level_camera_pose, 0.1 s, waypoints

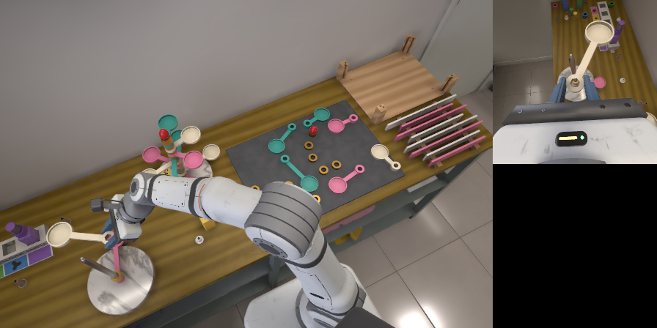R -398 849 264, -66 70 -27, -38 0 92, 33. Base. Camera 1193, -4 87 48, 100 5 0
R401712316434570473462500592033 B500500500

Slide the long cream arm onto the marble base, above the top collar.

R388711310433570475464499593028
